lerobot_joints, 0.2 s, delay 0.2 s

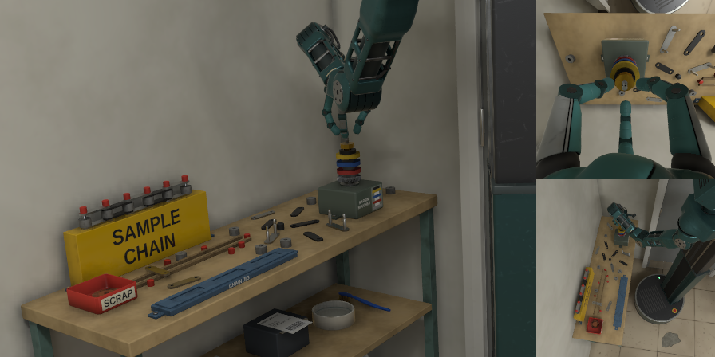R joints 60 36 83 -44 -111 -111, 261 -448 210, 0 0 -100, 85 53 0, 38, tips 0 -28 152, 23 13 152, -23 14 152. Torso joints 811. Base. Camera -13 1513 571, 23 -94 -23, -97 -22 -8
{"j1.pos": 59.6, "j2.pos": 36.5, "j3.pos": 83.3, "j4.pos": -43.6, "j5.pos": -111.4, "j6.pos": -111.0, "grip.pos": 26, "thumb_x.pos": 0.0, "thumb_y.pos": -27.8, "thumb_z.pos": 152.1, "index_x.pos": 23.2, "index_y.pos": 13.4, "index_z.pos": 152.2, "middle_x.pos": -23.4, "middle_y.pos": 13.5, "middle_z.pos": 152.2, "t1.pos": 810.9, "forward.pos": 0.0, "left.pos": 0.0, "turn_left.pos": 0.0}

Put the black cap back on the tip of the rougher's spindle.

{"j1.pos": 53.1, "j2.pos": 32.4, "j3.pos": 90.3, "j4.pos": -43.0, "j5.pos": -110.7, "j6.pos": -116.4, "grip.pos": 0, "thumb_x.pos": 0.0, "thumb_y.pos": -7.6, "thumb_z.pos": 145.1, "index_x.pos": -0.7, "index_y.pos": -0.7, "index_z.pos": 140.2, "middle_x.pos": 0.5, "middle_y.pos": -0.6, "middle_z.pos": 140.2, "t1.pos": 810.9, "forward.pos": 0.0, "left.pos": 0.0, "turn_left.pos": 0.0}
